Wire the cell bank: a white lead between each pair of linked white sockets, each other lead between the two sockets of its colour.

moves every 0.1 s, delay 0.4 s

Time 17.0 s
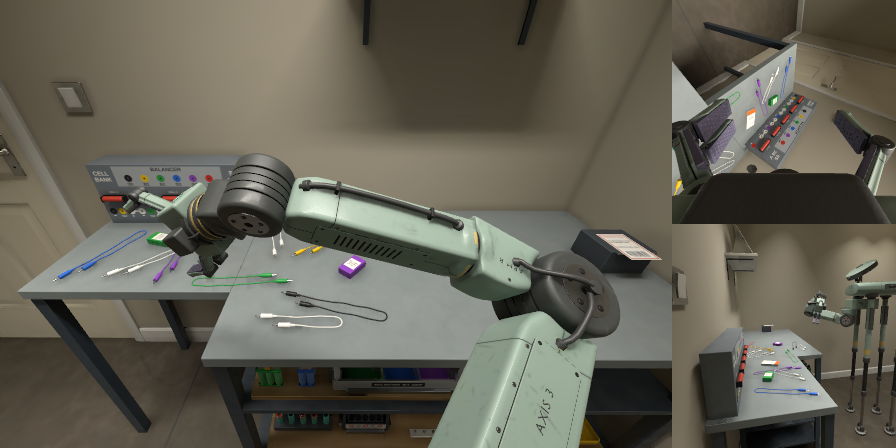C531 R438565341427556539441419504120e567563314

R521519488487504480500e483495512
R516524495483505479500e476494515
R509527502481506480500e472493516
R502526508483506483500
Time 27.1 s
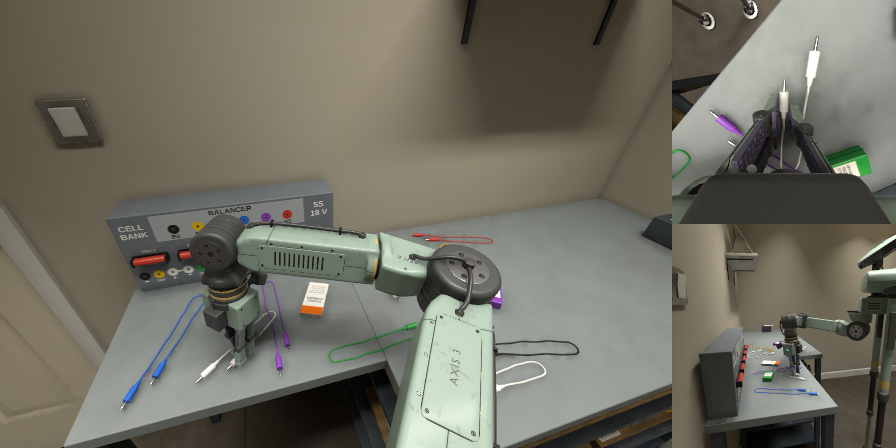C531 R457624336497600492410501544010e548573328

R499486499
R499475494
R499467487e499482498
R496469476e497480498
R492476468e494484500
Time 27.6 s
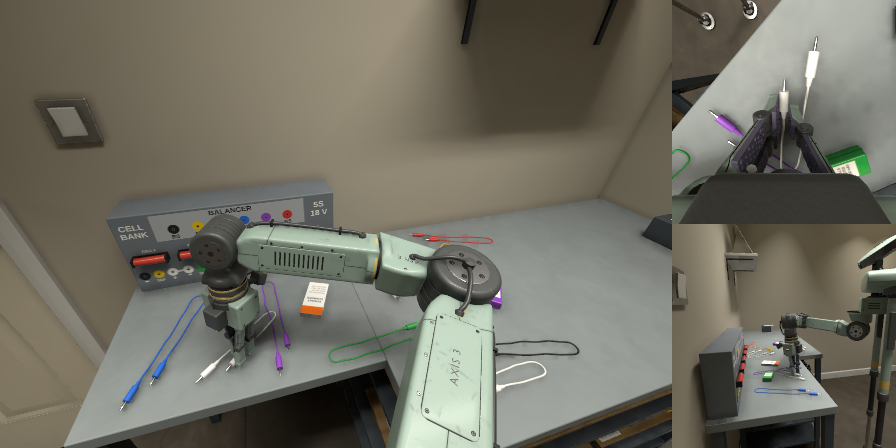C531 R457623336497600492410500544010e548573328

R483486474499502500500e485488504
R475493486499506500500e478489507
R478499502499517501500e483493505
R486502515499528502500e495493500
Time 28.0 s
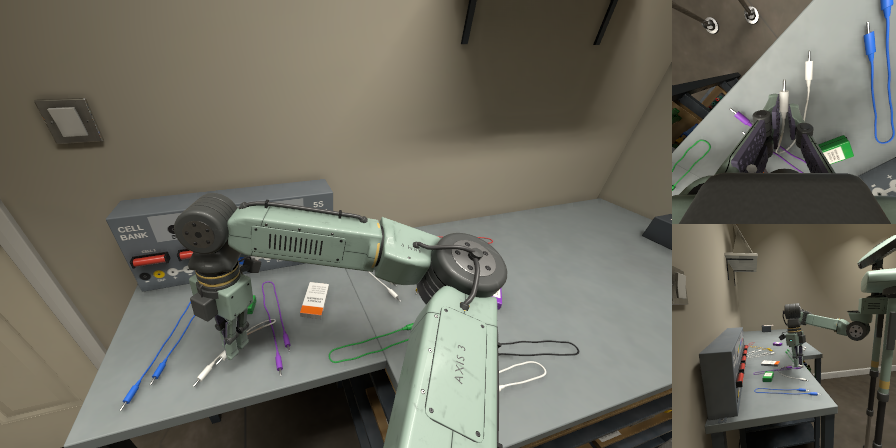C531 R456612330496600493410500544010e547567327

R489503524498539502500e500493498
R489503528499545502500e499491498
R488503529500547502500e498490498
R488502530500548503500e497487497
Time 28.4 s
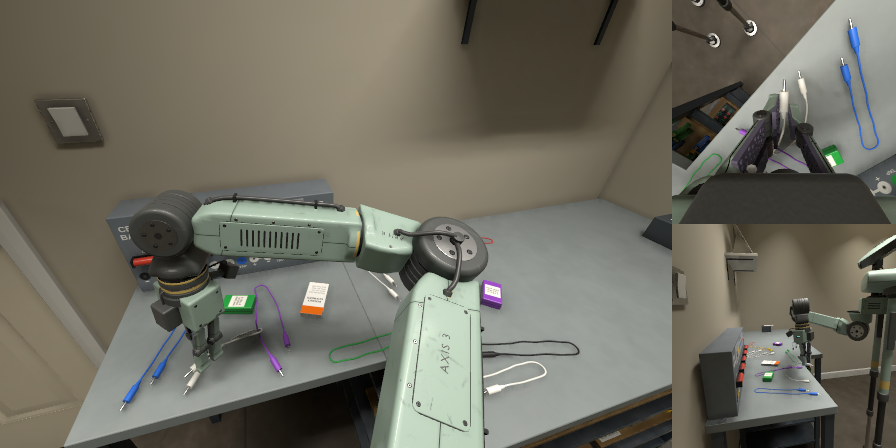C531 R448608324496600492416500554010e540562329

R488503531500549503500e495486497
R488503531501548503500e492486498
R488502530501549503500e488500504
R488502530501549502500e486503506
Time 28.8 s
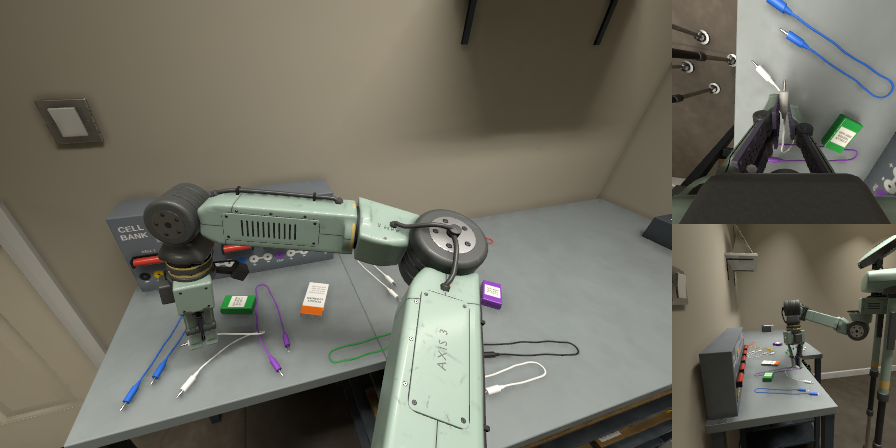C531 R442609336488599496473500596010e539557328

R488503530502549502500e482496504
R488503530503548502500e479501506
R490503527503544502500e479503506
R491503525502538501500
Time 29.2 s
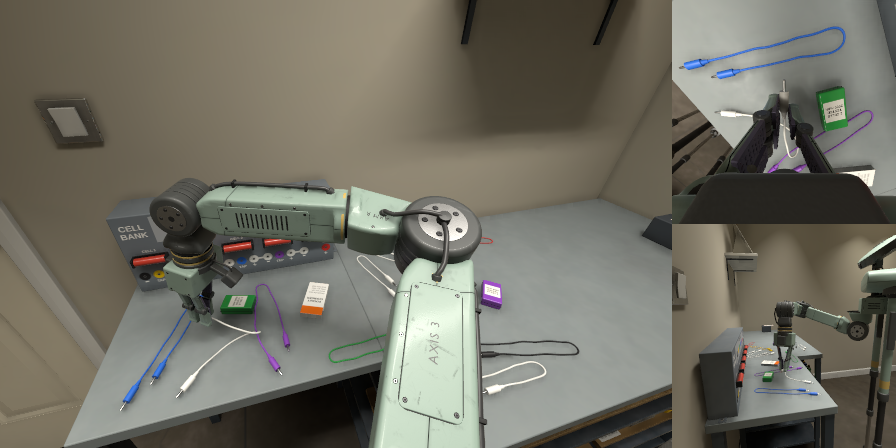C531 R438610348485599505534500594010e536554328

R492504522502526500500
R494506520501514500500
R496508517
R497507512500501501500
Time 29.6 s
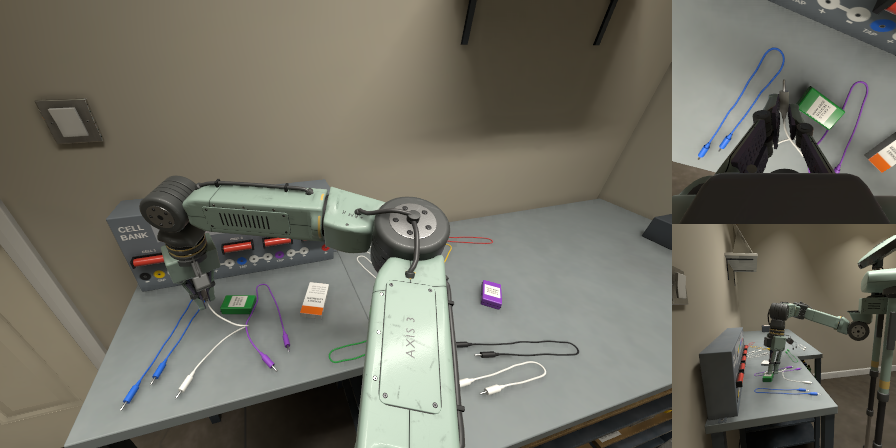C531 R433612362491598518589500545010e525555331

R498503506
R499500502
hold
hold
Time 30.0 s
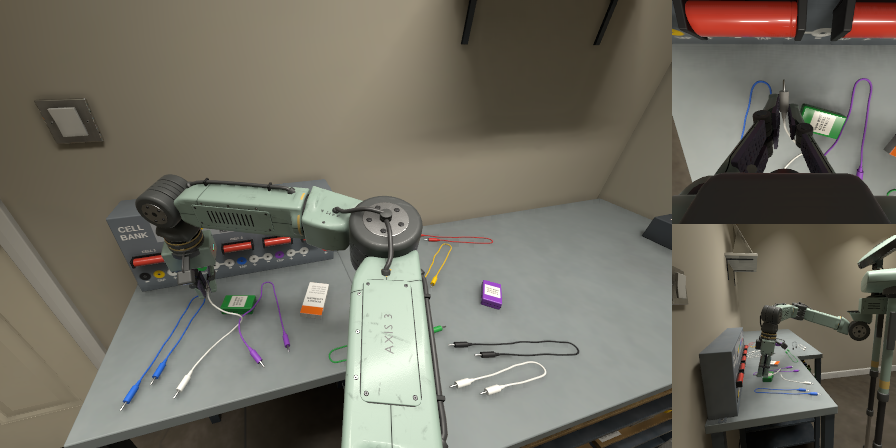C531 R430614369495598519596500527010e520557332

hold
hold
hold
hold
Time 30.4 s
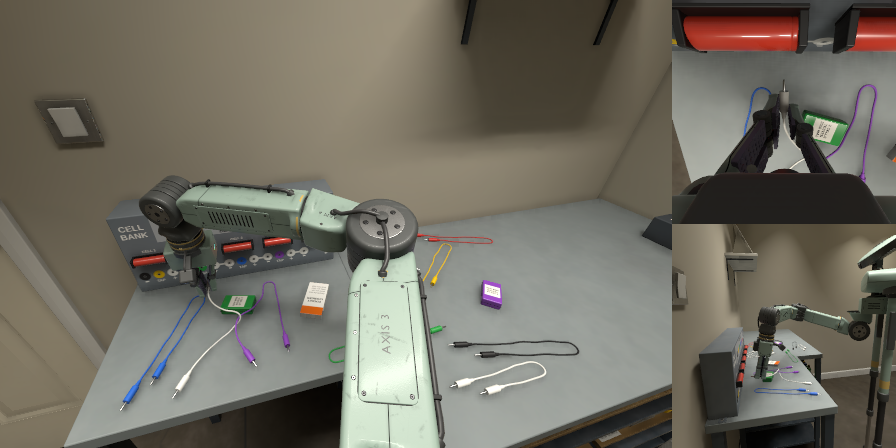C531 R430615371494598520596500527010e520557332

hold
hold
hold
R499501515
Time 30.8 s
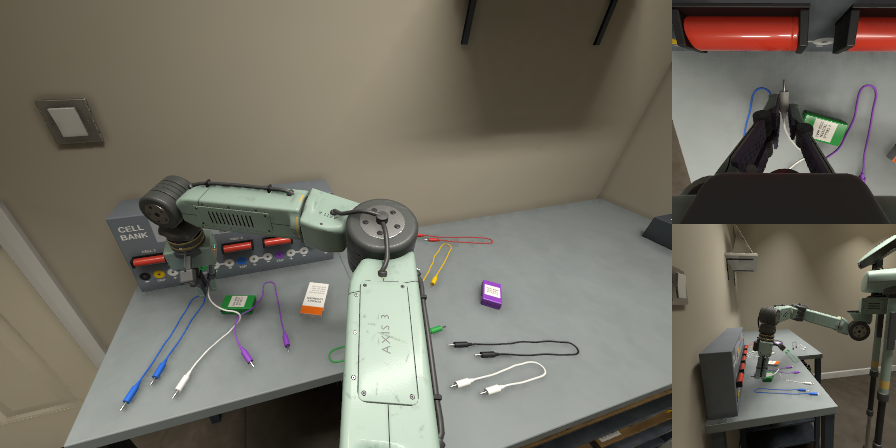C531 R430615370494598520596500527010e520557332

R498501528500499500500
R497501527e488503502
R497500517502499500500
R497497509505500501500
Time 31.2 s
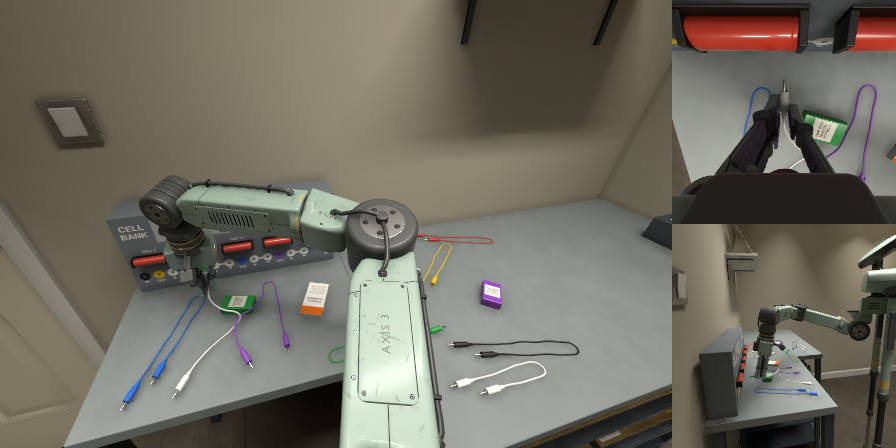C531 R429615371494598520596500528010e519558333

R499497504508500502500
R499497503512500504500
R499498503515500505500
R500499502515500505500
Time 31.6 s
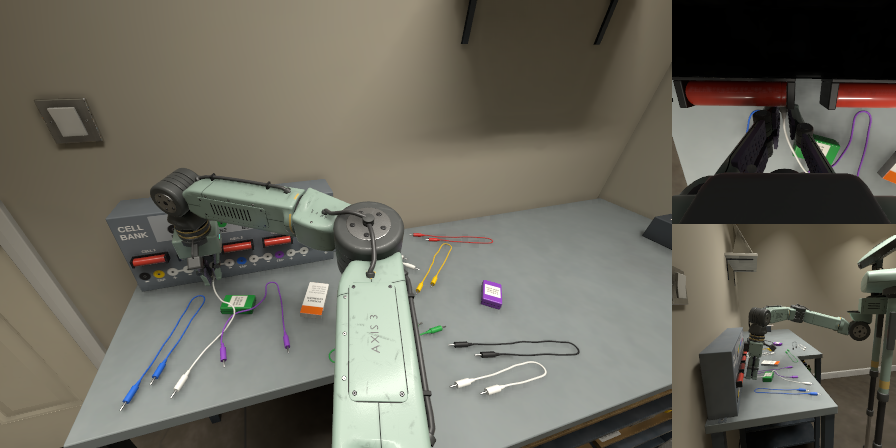C531 R428615380494598520596500529010e515558333

R499499502514500504500
R499499503509500503500
R499499505505500502500e502495498
R498498505e500496499
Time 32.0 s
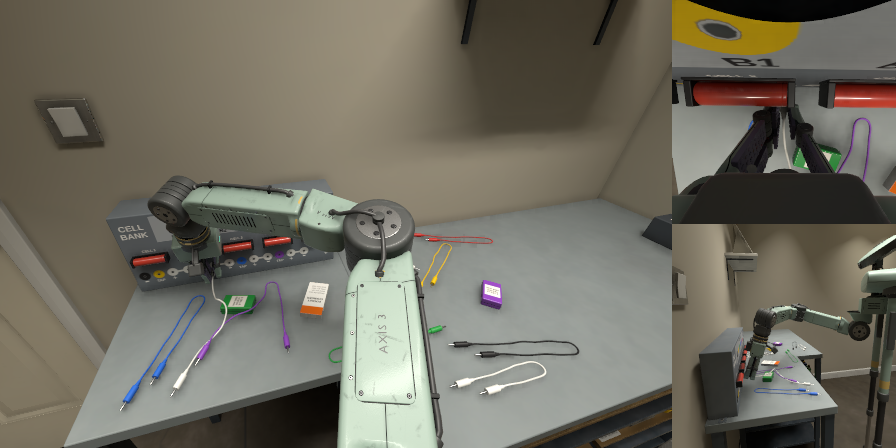C531 R428615382489593536596500528010e522557332

R498498505
hold
hold
hold
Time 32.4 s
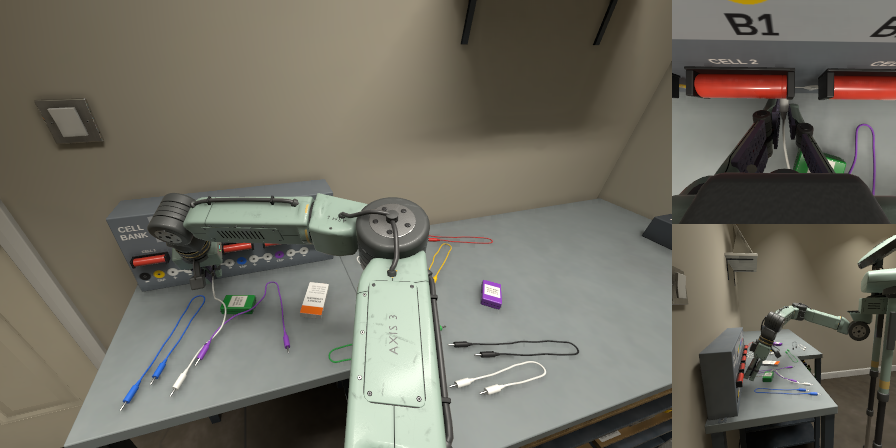C531 R428615382487588545596500528010e523555332

hold
R498499506
R497499508
R498499507
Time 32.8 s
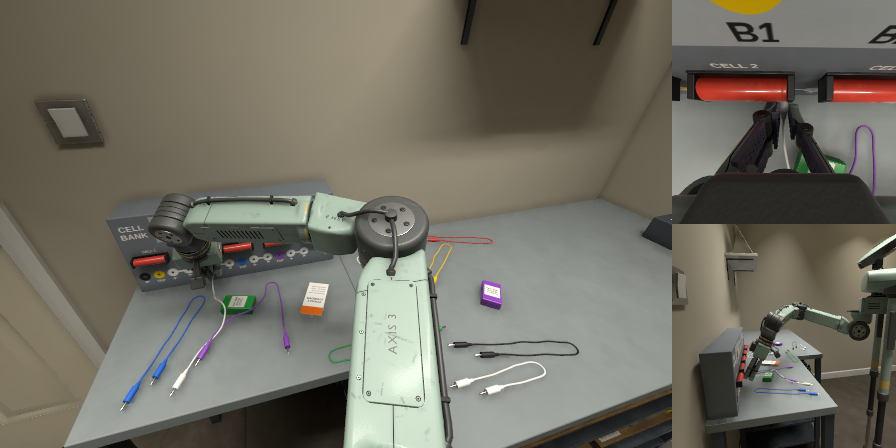C531 R428615382487588546596500528010e523555332

hold
R499499504
R500499501
R500499500
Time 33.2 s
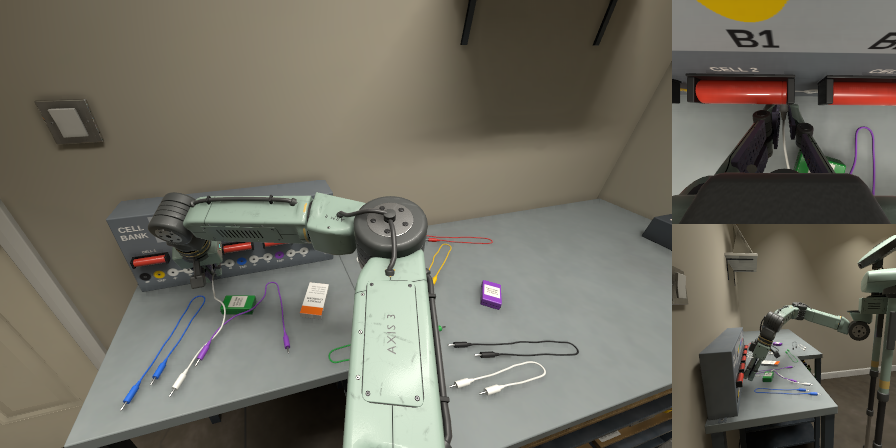C531 R428615383487588545596500528010e523556332

hold
hold
R500499500501500500510
hold
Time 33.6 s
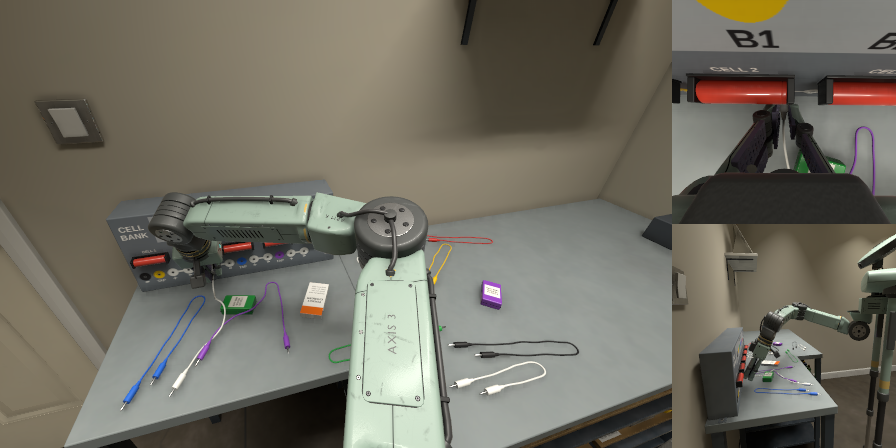C531 R428615383486588546596500528010e524556331

hold
hold
R500498498
R501492493
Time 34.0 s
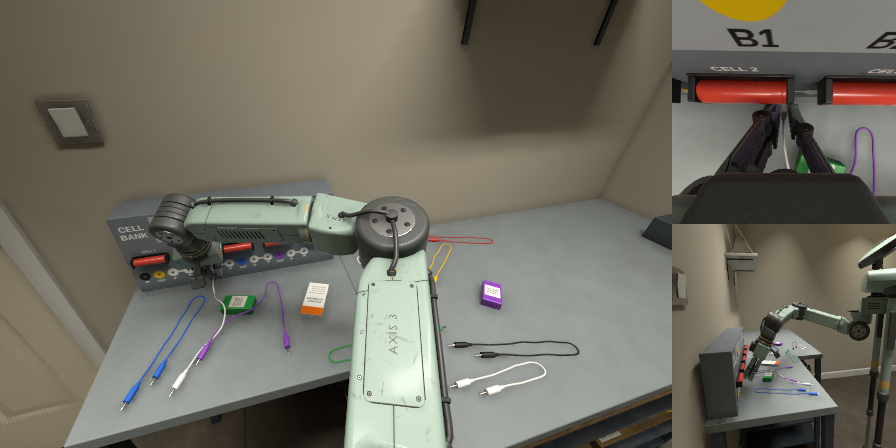C531 R428615383486587547596500528013e524556331

R503484486499496500500e509497497
R504476479498490499500e517503497
R504474475497479498500
R502476473495465497500
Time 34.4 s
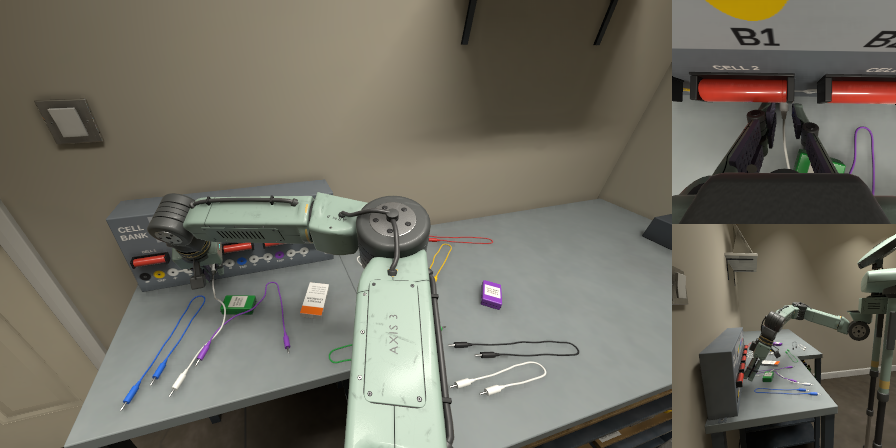C531 R428614382486587547596500528021e524555331

R502480471494456496500
R502482468494452495500e513512500
R501486466495452494500e504510502
R501490463496451493500e498511504
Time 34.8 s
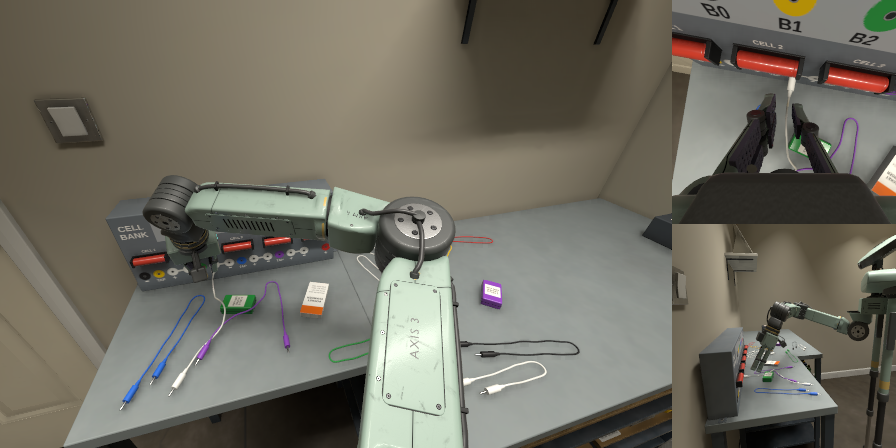C531 R429604373478589540587499549021e530555330

R502496462498452493500e493511505
R503499460499452493500e489507505
R503500458500451492500e486500504
R503500459501452492500e484498504
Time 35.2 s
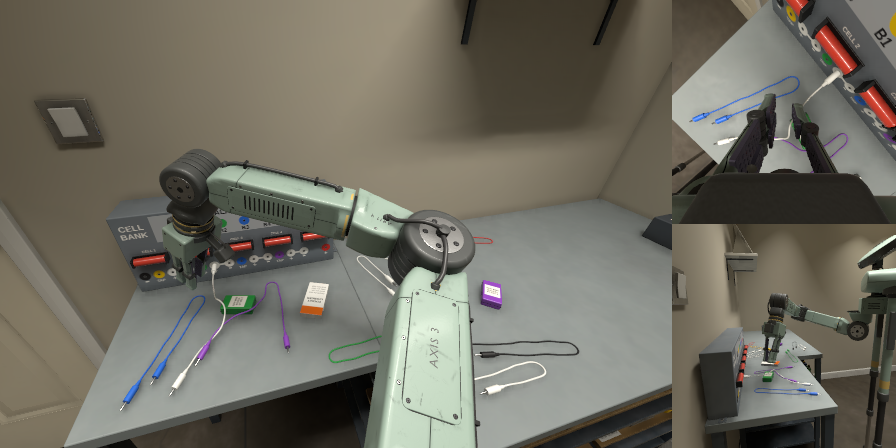C531 R430597359467593513535499594021e536560330

R503502461503451493500e482502505
R503505465504452494500e481503505
R503511473505452494518e481505505
R502518485505453495500e485500503
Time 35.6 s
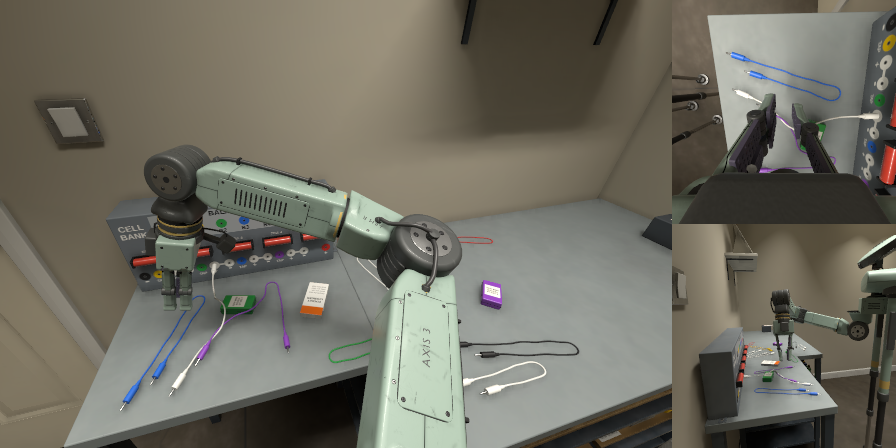C531 R432596342476597492466499594021e533563331

R501523494505460497500e491498501
R500523499504471498500e494504502
R500520500502483499500e498508502
R500517500501492500500
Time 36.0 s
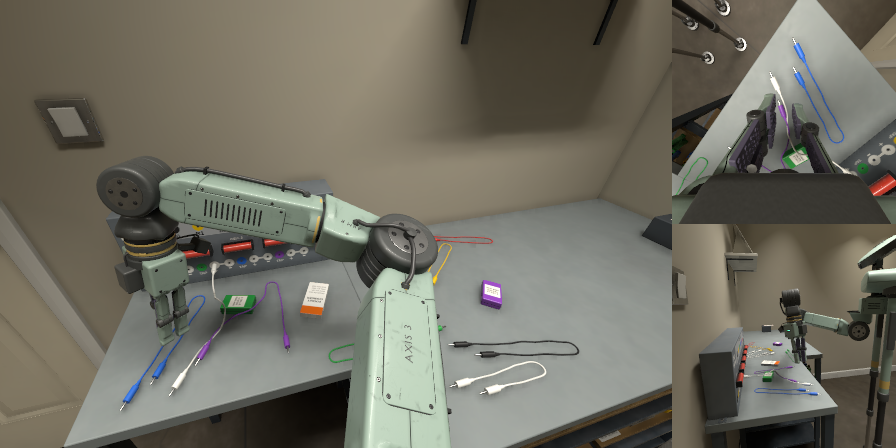C531 R433600329493599488413499549023e526563333

R501512500
hold
R500501500
hold
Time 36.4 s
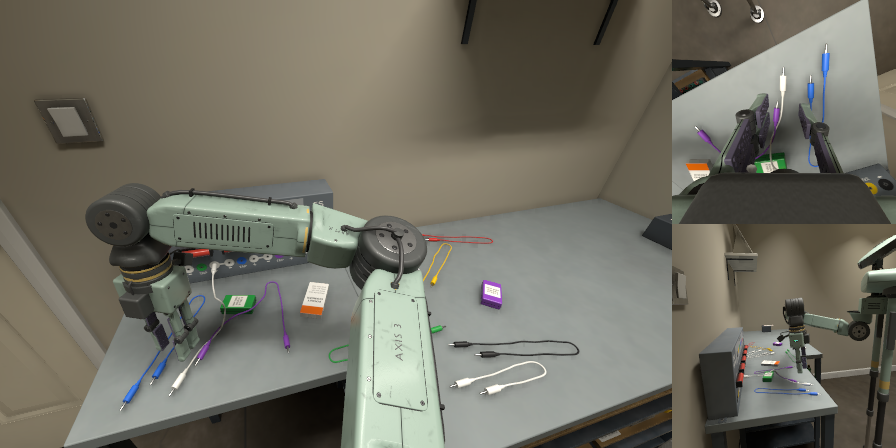C531 R434609328499600491401500513039e523565334

hold
R500507498500501500483
R500514495500502500500
R500522493500503500500
R500526493500503500500
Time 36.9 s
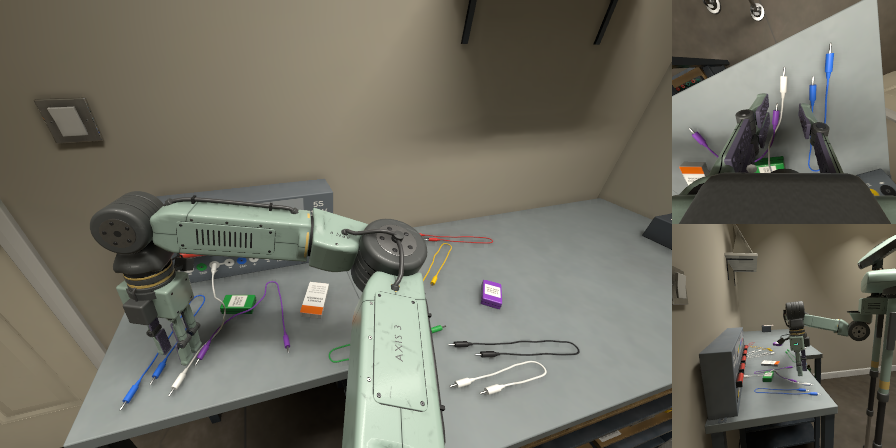C531 R434611328499600491401500513039e523566334

R501524495
R500518499e501507501
R500509500e501501500
hold
